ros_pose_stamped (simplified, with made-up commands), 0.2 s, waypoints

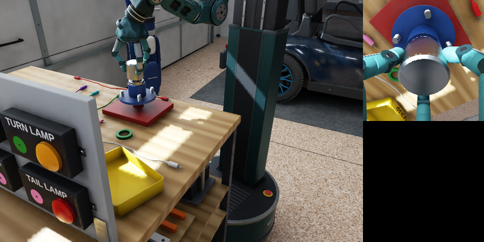R 491 -76 999, 0 0 -100, -61 79 0, 50, tips 0 -33 151, 30 17 152, -28 16 151. Base. Camera 1040 665 1308, -63 -61 -49, -70 72 0
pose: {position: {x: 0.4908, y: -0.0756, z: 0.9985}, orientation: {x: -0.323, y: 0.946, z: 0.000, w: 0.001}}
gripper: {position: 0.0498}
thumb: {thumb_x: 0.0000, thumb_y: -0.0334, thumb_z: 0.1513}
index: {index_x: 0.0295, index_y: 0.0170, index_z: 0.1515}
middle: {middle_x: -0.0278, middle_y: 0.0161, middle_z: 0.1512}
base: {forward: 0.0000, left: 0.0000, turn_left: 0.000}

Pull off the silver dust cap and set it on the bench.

pose: {position: {x: 0.4915, y: -0.0749, z: 1.0035}, orientation: {x: -0.323, y: 0.946, z: 0.000, w: 0.000}}
gripper: {position: 0.0346}
thumb: {thumb_x: 0.0000, thumb_y: 0.0036, thumb_z: 0.1313}
index: {index_x: -0.0155, index_y: -0.0089, index_z: 0.1185}
middle: {middle_x: 0.0152, middle_y: -0.0089, middle_z: 0.1192}
base: {forward: -0.0001, left: 0.0000, turn_left: 0.000}
